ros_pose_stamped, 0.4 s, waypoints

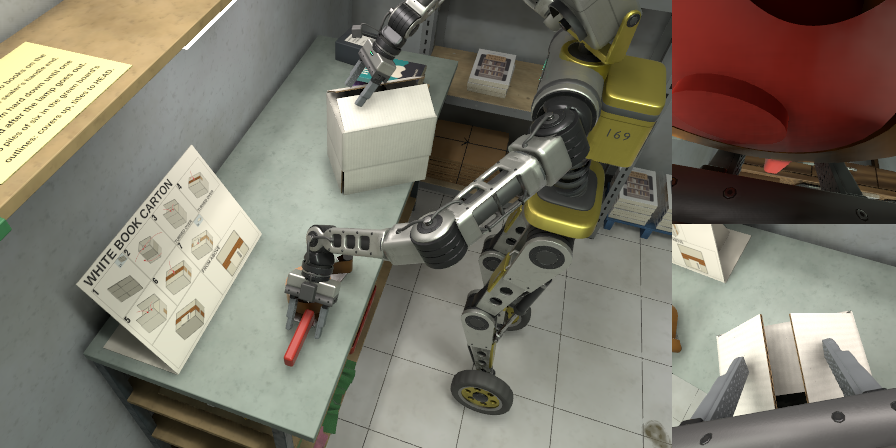R 536 12 273, 44 35 -83, 62 -78 0, 78. L 437 560 25, -4 64 -77, -100 -6 0, 58. Base. Camera 128 1109 1082, 26 -61 -75, -92 -39 0
right_pose: {position: {x: 0.5358, y: 0.0123, z: 0.2727}, orientation: {x: -0.903, y: -0.316, z: -0.276, w: 0.098}}
right_gripper: {position: 0.0783}
left_pose: {position: {x: 0.4367, y: 0.5602, z: 0.0246}, orientation: {x: -0.683, y: 0.646, z: 0.248, w: 0.234}}
left_gripper: {position: 0.0578}
base: {forward: 0.0000, left: 0.0000, turn_left: 0.000}

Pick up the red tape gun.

right_pose: {position: {x: 0.5354, y: 0.0122, z: 0.2453}, orientation: {x: -0.863, y: -0.405, z: -0.272, w: 0.128}}
right_gripper: {position: 0.0653}
left_pose: {position: {x: 0.4367, y: 0.5603, z: 0.0214}, orientation: {x: -0.681, y: 0.648, z: 0.248, w: 0.235}}
left_gripper: {position: 0.0187}
